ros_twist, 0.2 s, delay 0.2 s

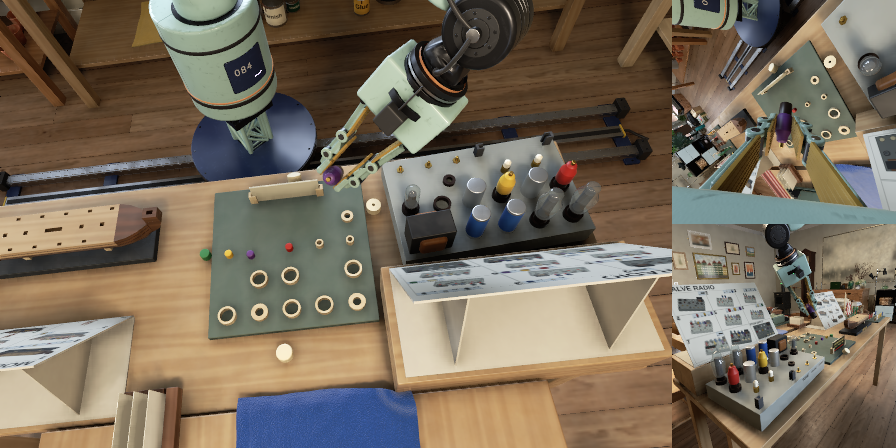R 752 -184 240, -39 -42 -82, 89 7 -45, 29. Base. Camera 1109 -459 880, -39 27 -88, 68 73 -8

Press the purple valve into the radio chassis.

twist: {linear: {x: 0.115, y: 0.159, z: 0.020}, angular: {x: -0.55, y: -0.59, z: 1.01}}
gripper: {position: 0.001}
cmd_vel: {linear: {x: 0.000, y: 0.000}, angular: {z: 0.00}}
